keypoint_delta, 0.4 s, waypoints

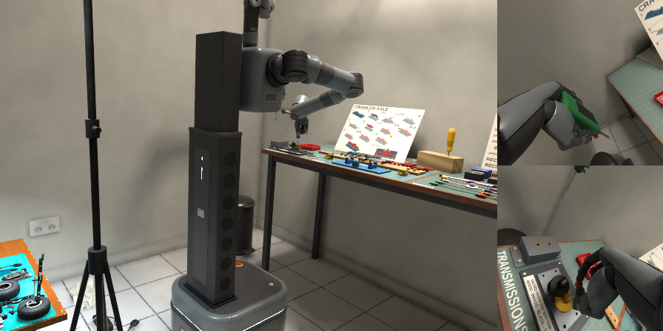R 283 258 1969, 1 100 5, 31 -5 95, 2, tips 17 31 108, 25 55 109, 6 44 67, -13 41 60. L 182 64 2263, 0 100 0, -70 0 -71, 36, tips 16 -18 123, 26 -70 124, 6 -70 125, -16 -87 121. Base. Camera 1135, 1 21 98, 100 -5 0

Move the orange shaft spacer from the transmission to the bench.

R574529460501499505498500496t501504499i499497498m500500501r500500500 L501498499510501510490501489t506463488i498524492m500515494r500500500 B500500500
